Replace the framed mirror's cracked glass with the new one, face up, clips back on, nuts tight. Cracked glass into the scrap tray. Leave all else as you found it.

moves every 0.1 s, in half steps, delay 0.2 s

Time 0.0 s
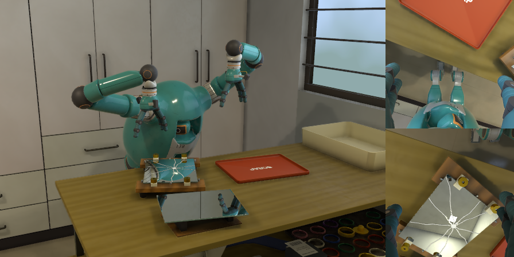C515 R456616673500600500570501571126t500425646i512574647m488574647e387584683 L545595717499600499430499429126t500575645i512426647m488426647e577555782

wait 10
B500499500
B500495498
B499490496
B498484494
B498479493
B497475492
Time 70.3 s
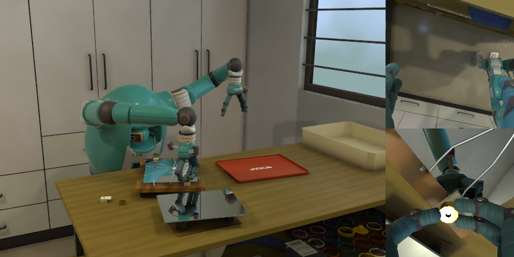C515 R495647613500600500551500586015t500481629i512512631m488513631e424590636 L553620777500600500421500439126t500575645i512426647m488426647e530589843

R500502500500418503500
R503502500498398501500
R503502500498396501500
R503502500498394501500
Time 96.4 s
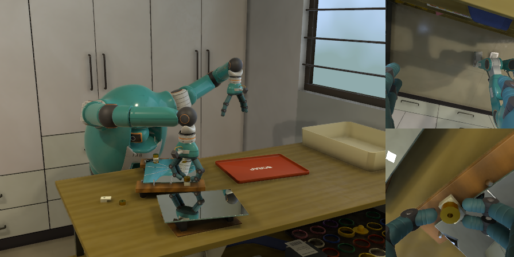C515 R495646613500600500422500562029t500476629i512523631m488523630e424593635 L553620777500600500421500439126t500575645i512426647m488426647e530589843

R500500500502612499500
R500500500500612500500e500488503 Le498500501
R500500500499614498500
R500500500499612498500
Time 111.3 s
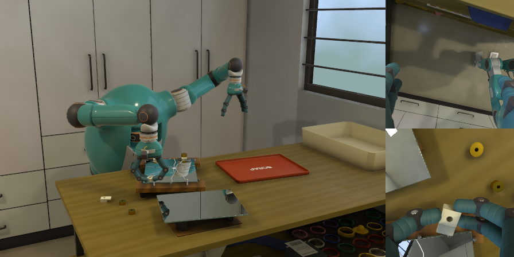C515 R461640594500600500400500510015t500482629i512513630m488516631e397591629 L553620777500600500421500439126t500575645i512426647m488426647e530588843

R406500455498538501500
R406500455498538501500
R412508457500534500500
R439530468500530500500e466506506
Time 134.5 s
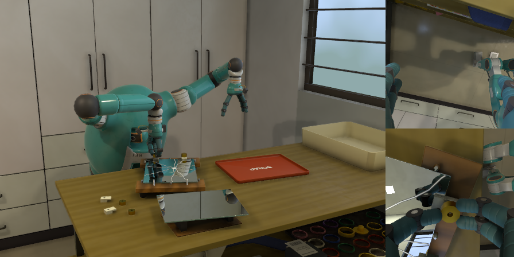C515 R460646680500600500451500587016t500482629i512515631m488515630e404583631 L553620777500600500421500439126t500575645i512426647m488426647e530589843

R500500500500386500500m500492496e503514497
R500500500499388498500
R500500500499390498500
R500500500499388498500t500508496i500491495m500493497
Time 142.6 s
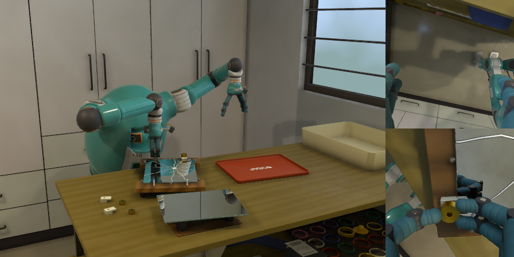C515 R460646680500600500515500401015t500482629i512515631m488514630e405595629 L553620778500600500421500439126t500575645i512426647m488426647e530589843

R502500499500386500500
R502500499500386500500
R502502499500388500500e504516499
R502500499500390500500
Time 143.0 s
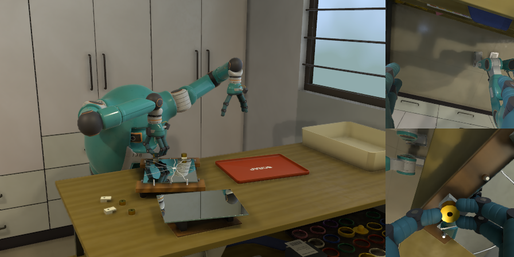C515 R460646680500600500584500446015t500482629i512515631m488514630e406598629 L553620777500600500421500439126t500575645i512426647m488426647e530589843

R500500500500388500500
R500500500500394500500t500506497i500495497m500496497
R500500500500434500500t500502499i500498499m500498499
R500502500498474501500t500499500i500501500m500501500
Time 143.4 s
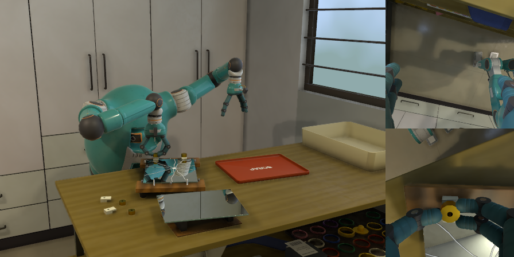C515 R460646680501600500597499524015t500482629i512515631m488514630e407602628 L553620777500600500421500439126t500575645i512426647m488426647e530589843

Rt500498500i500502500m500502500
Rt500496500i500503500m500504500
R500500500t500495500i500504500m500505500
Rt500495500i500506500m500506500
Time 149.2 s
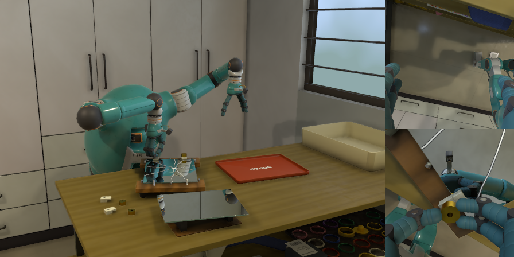C515 R460646680500600499465499406016t500483629i512515630m488515630e406593629 L553620777500600500421500439126t500575645i512426647m488426647e530589843

R500500500502388499500e499512498
R501500502500388500500
R500500500500386500500
R500500500500388500500
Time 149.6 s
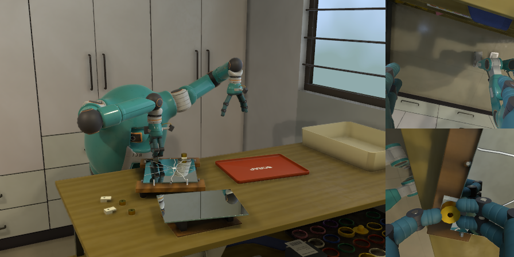C515 R460646680501600500545500411016t500483629i512515630m488515630e406597629 L553620777500600500421500439126t500575645i512426647m488426647e530589843

R501500502500390500500
R501500502500390500500e506512500
R501500502500388500500
R501500502498394501500
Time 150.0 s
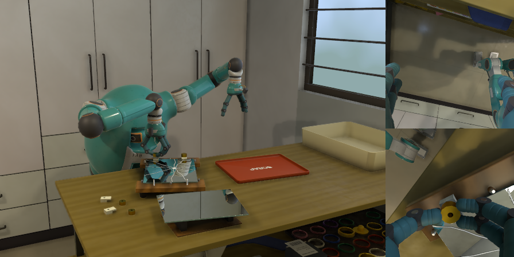C515 R460646680500600500597500474016t500483629i512515630m488515630e407601629 L553620777500600500421500439126t500575645i512426647m488426647e530589843

R500496503500434500500
R500492503500476500500
R500488503
R501486502
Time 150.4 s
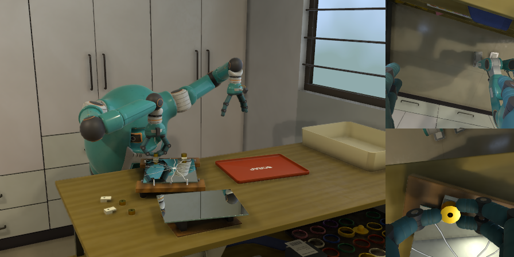C515 R460646680500600500591500541016t500483629i512515630m488515630e408603629 L553620777500600500421500439126t500575645i512426647m488426647e530589843

R501488502
hold
hold
hold
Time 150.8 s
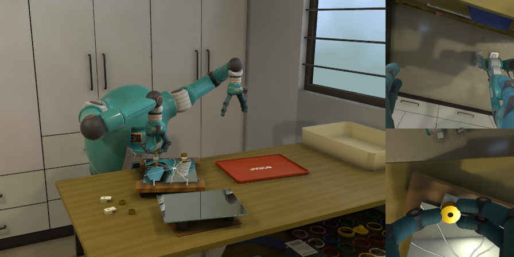C515 R460643680500600500590500543016t500483629i512515631m488515630e408602629 L553620777500600500421500439126t500575645i512426647m488426647e530589843

R495486491500508500500
R490476482500516500500
R482480470500526500500
R477494461501534502500e449488493
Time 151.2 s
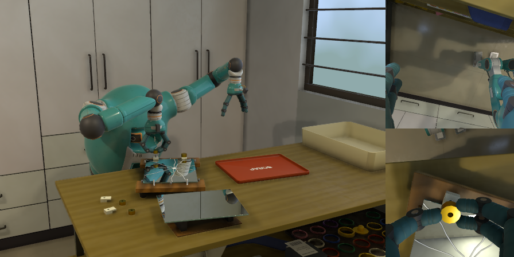C515 R460641679500600500592500539016t500483629i512515631m488515630e408601629 L553620777500600500421500439126t500575645i512426647m488426647e530589843

R473500457501536502500
R473500457500538500500
R475500456500538500500
R475500456500538500500
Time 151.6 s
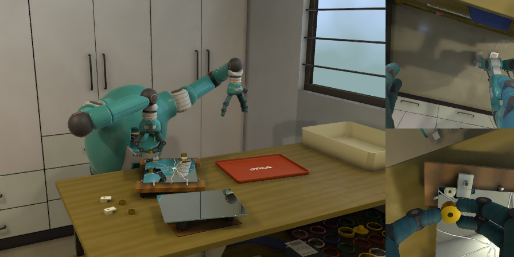C515 R455640671500600501599500516016t500483629i512515631m488515630e398599627 L553620777500600500421500439126t500575645i512426647m488426647e530589843

R475500456500538500500
R475500456498538501500
R475500456498538501500
R475500456499538498500
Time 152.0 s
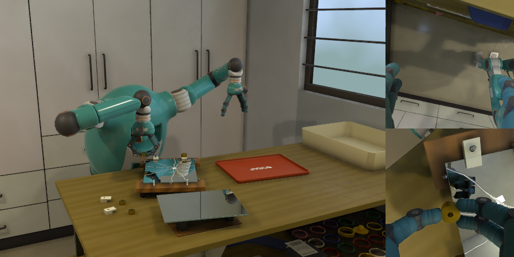C515 R449640661500600501599500487016t500483629i512515631m488515630e386598627 L553620777500600500421500439126t500575645i512426647m488426647e530589843

R473500457499538498500
R472500455500538500500e452486512
R475498456500538500500
R475500456500538500500
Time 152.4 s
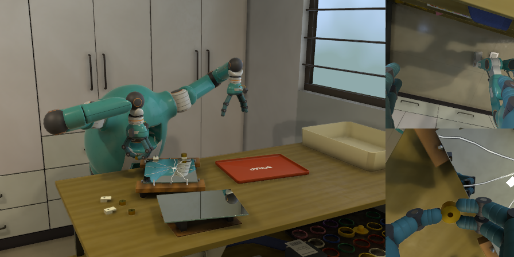C515 R444640652500600500592500460016t500483629i512515631m488515630e375597629 L553620777500600500421500439126t500575645i512426647m488426647e530589843

R473500457498536501500
R473500457498536501500
R475500456500538500500
R475500456500538500500
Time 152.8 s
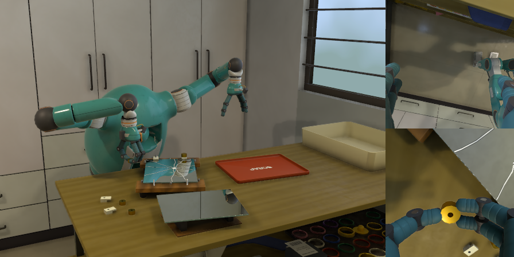C515 R439640643500600500577500436015t500483629i512515631m488515630e366595632 L553620777500600500421500439126t500575645i512426647m488426647e530588843

R473500457500538500500
R473500457500538500500
R475502458498538501500
R479506460498538501500
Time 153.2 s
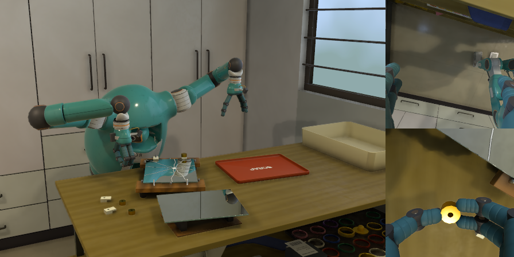C515 R433640633500600501556500417015t500483629i512515631m488515630e360594634 L553620777500600500421500439126t500575645i512426647m488426647e530588843

R483524467500536500500
R486548478500536500500
R492568488499532498500
R497574497497528500500
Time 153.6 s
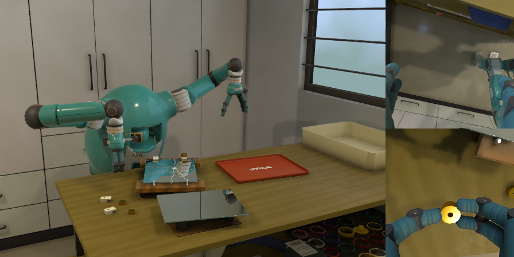C515 R429644626500600501530501405015t500483629i512515631m488515630e356594636 L553620777500600500421500439126t500575645i512426647m488426647e530588843

R498564501498522501500
R498550501500516500500e502508499
R500534500e500502500
R500522500t500506497i500494497m500494497
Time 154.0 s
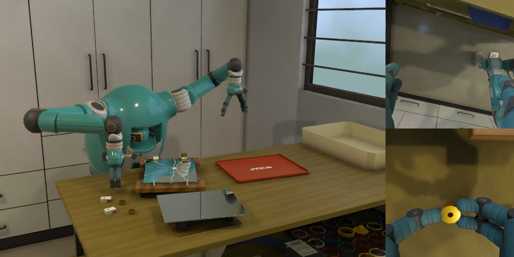C515 R428658625500600500511500401015t500483629i512515631m488515630e354597636 L553620777500600500421500439126t500575645i512426647m488426647e530588843

R500510500500500500500t500502499i500498499m500498499
Rt500499500i500501500m500501500
Rt500498500i500502500m500502500
R500502500t500497500i500504500m500504500
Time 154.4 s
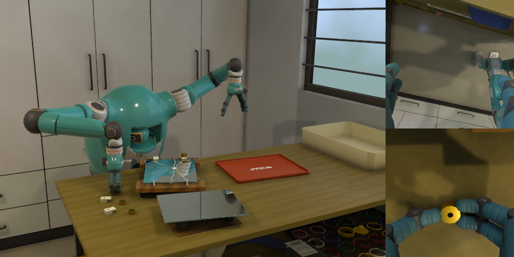C515 R428662625500600500509500400016t500482629i512516630m488515630e354598636 L553620777500600500421500439126t500575645i512426647m488426647e530589843

Rt500495500i500505500m500505500
Rt500494500i500506500m500507500
Rt500496500
hold
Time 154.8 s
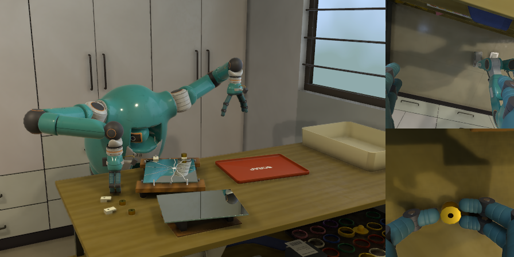C515 R428662625500600500509500400024t500478629i512520630m488519630e354598636 L553620777500600500421500439126t500575645i512426647m488426647e530589843

Rt500500501
hold
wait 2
R500476500500504500500
R500452500500508500500
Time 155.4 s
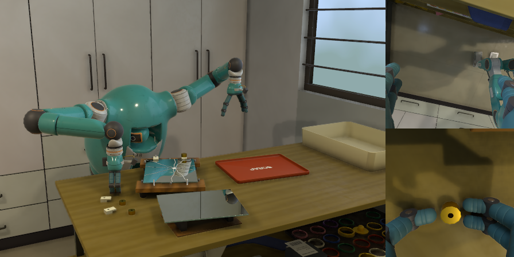C515 R428662625500600500509500400031t500476630i512523631m488524630e354598636 L553620777500600500421500439126t500575645i512426647m488426647e530589843

R502428499500518500500
R503418500502530499500
R505424509502536499500
R510444518500538500500
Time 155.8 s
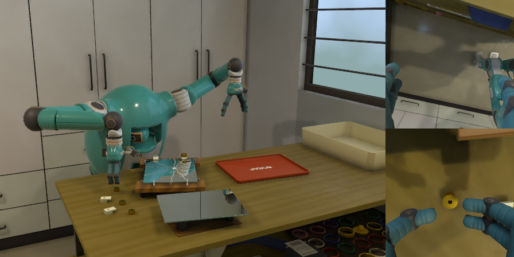C515 R428651625500600500499500400031t500476630i512523631m488524630e354596636 L553620777500600500421500439126t500575645i512426647m488426647e530589843

R516468528500536500500
R521488537500536500500
R525498542500536500500
R525502542500536500500e523498490
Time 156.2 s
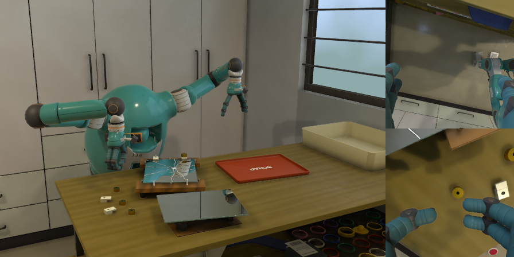C515 R431640629501600500472500404031t500476630i512523631m488524630e356593636 L553620777500600500421500439126t500575645i512426647m488426647e530589843

R525502542500536500500e523496490
R525502544503538500500
R527502543503538500500
R527502543500536500500
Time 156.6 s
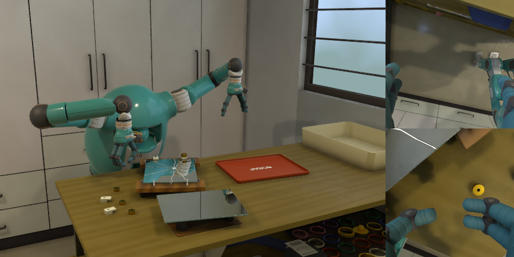C515 R436640638500600499447499415031t500476630i512523631m488524630e361593634 L553620777500600500421500439126t500575645i512426647m488426647e530589843

R525500544500536500500
R524502543500538500500
R524502543502538499500
R525502542502536499500
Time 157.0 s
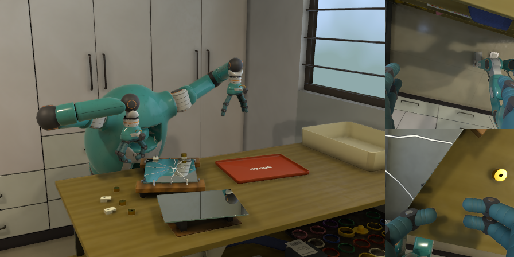C515 R441641648500600499426500433031t500476630i512523631m488524630e368593631 L553620777500600500421500439126t500575645i512426647m488426647e530589843

R527502543500536500500
R525500544500538500500e546490495
R525500544500538500500
R525502544502538499500
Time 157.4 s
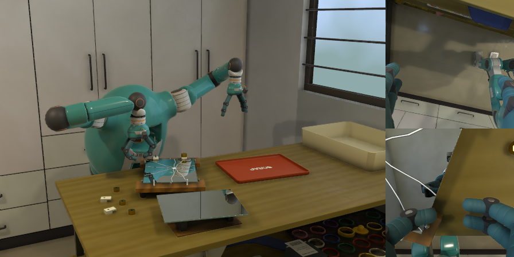C515 R447641657500600499411500455031t500476630i512523631m488524630e377594629 L553620777500600500421500439126t500575645i512426647m488426647e530589843

R525502542502536499500
R525502542501536502500
R524500543501536502500
R525500544500538500500
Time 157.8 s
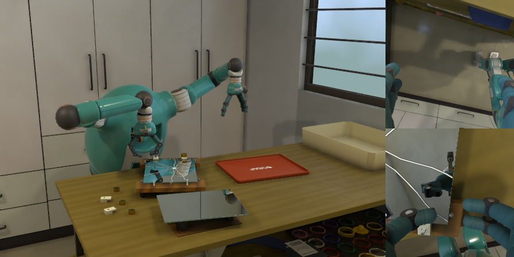C515 R452641666500600499402500482031t500476630i512523631m488524630e387592628 L553620777500600500421500439126t500575645i512426647m488426647e530588843

R527502543500538500500
R525502542502536499500
R523500539502534499500e542486509
R520502536500530500500
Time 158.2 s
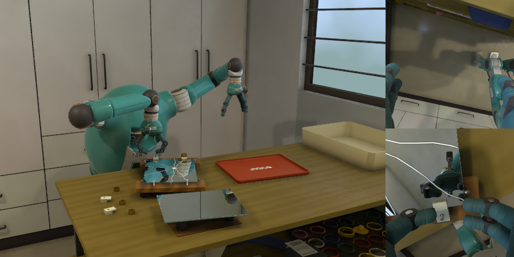C515 R457642675499600499400499509031t500476630i512523631m488524630e398591629 L553620777500600500421500439126t500575645i512426647m488426647e530588843

R513502521500518500500
R504500507
hold
hold
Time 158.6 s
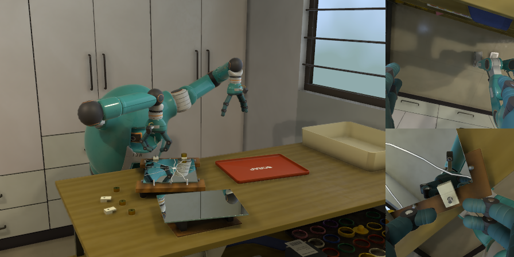C515 R461642681500600500404500526031t500476630i512523631m488524630e406589630 L553620778500600500421500439126t500575645i512426647m488426647e530588843

hold
R500516497
R499532496
R499536496
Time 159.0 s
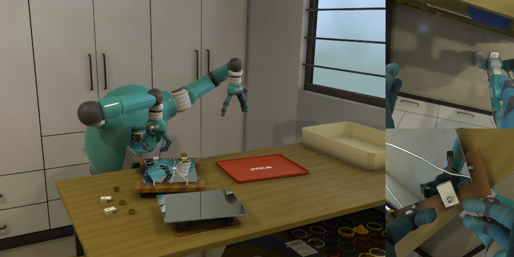C515 R461642681500600500404500526031t500476630i512523631m488524630e406589630 L553620777500600500421500439126t500575645i512426647m488426647e530588843

R500530497
R500526500
R500522500
hold
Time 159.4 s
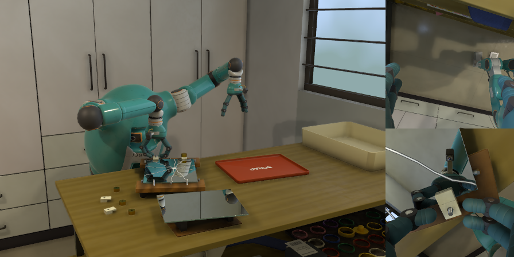C515 R461649681500600500404500526031t500476630i512523631m488524630e406593629 L553620777500600500421500439126t500575645i512426647m488426647e530588843

Rt500504502i500495500m500495500
Rt500503502
R496510501t500503502i500495500
Ri500495500m500495500
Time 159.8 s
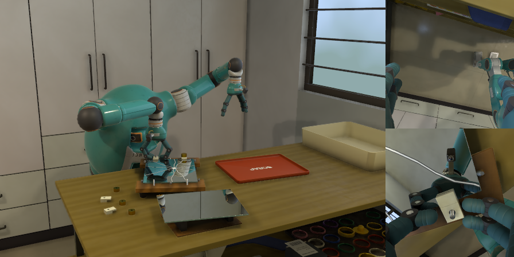C515 R461650681501600499404501526027t500478628i512521631m488522630e406594629 L553620777500600500421500439126t500575645i512426647m488426647e530588843

Rt500502502i500501500m500495500
Rt500497502i500501500m500495500
Rt500502499i500495498m500497498
Rt500508496i500489495m500493496
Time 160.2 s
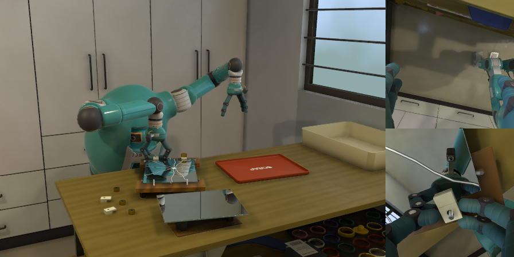C515 R461651681501600500403501526020t500480628i512518631m488516630e406594629 L553620778500600500421500439126t500575645i512426647m488426647e530588843

Rt500515493i500484493m500489494
Rt500514493i500486493m500490495
Rt500511495i500486494m500495498
Rt500510496i500487495m500499501
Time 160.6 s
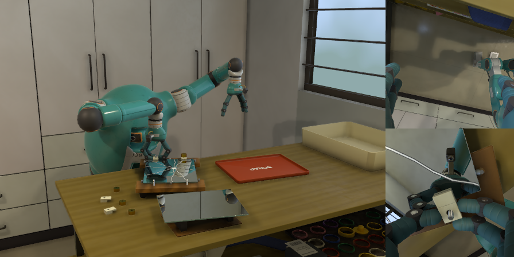C515 R461651681501600500403501526013t500483627i512517630m488509627e406595629 L553620777500600500421500439126t500575645i512426647m488426647e530588843

R499498498t500508496i500489496m500501502
R500494500t500506497i500490496m500502502
R502486499t500505498i500491497m500503502
R500478500t500502499i500493497m500504502
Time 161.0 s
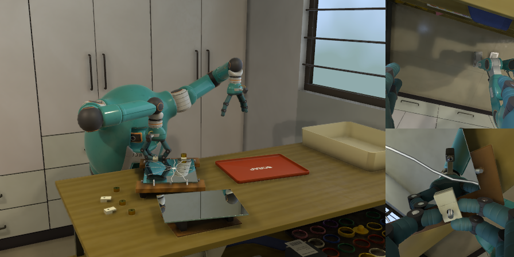C515 R460651681500600500403500526012t500483628i512517631m488509628e406595629 L553620777500600500421500439126t500575645i512426647m488426647e530588843

R500472500t500501499i500494497m500504502
R500470500t500500499i500494497
R502478499i500495498
R502490499
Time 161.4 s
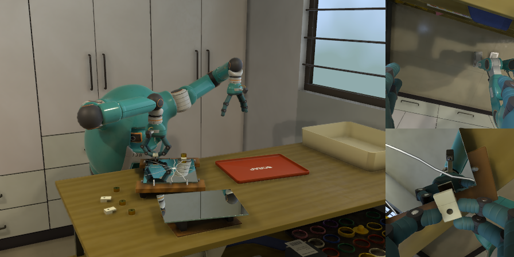C515 R460646681500600500403500526015t500483628i512516631m488512630e406592630 L553620777500600500421500439126t500575645i512426647m488426647e530588843

Rt500503499i500495498m500499499
hold
Rt500504499m500498499
R493492492500504500500t500505498i500493497m500497499
R485480479500508500500
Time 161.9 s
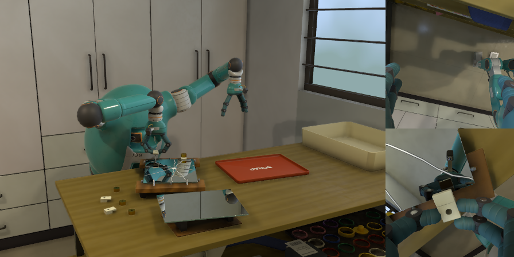C515 R460644681500600500403500526015t500482628i512516631m488512629e406591630 L553620777500600500421500439126t500575645i512426647m488426647e530588843

R471478454500516500500
R454488426500524500500m500499500e405494494
R439498410500530500500t500504498m500501500e381496500
R432500408500532500500i500494498m500501501e382498510
